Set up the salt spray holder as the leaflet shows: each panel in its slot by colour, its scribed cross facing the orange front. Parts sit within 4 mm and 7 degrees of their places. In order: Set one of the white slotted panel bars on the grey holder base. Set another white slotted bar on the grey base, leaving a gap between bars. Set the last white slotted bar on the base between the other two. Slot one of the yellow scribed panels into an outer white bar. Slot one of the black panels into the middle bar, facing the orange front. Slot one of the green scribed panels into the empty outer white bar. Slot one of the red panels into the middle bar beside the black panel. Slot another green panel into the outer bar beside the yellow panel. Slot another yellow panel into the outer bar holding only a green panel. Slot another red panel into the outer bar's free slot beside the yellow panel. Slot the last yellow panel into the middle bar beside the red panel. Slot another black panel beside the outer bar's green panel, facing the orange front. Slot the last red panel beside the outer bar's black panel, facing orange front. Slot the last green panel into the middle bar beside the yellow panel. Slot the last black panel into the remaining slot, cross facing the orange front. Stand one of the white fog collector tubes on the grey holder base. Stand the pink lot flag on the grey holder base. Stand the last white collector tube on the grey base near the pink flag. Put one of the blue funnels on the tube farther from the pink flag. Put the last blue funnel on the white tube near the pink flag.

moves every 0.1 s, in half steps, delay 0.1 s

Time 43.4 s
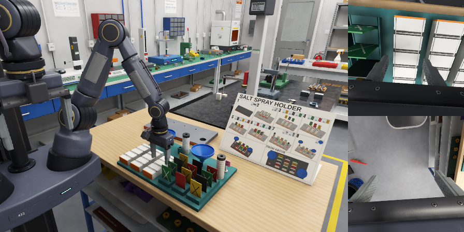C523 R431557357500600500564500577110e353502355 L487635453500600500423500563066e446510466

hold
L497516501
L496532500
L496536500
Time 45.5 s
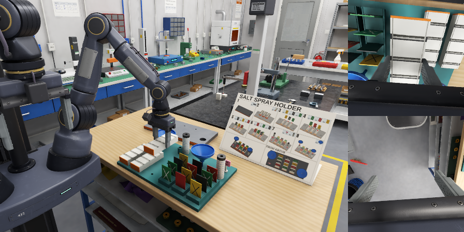C523 R431557357499600500564500577110e353502355 L489616460500600500422500563054e433506472

L548458605500498500500
L551482612503496499500
L552496614503496499500
L550498613
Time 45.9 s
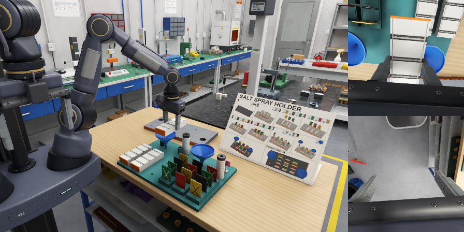C523 R431557357500600500564500577110e353502355 L501609485500600500421500561054e437507472

L549496615501498498500
L549496615501496498500
L552496619
L550502613500498500500
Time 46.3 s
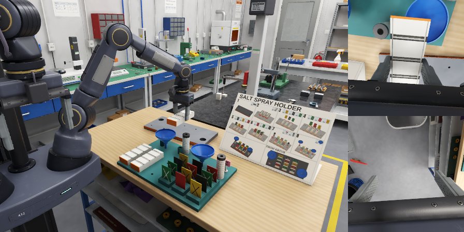C523 R431557357500600500564500577110e353502355 L512609509500600500420500560054e452515474

L547516607501498498500
L543534598501496498500
L535556578
L524574556
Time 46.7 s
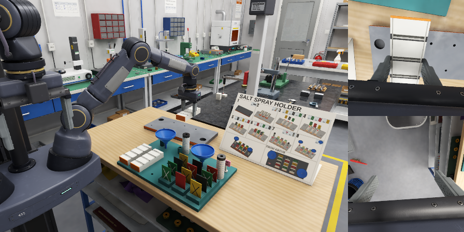C523 R431557357500600500564500577110e353502355 L522616530500600499419500558054e466530482

L515584535
L508584518
L502570508
L499550502
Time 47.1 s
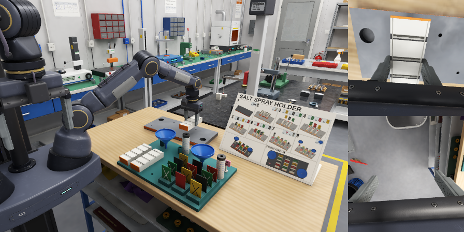C523 R431557357500600500564500577110e353502355 L524634535500600500419500558054e472542487

L498526499
hold
hold
hold
hold
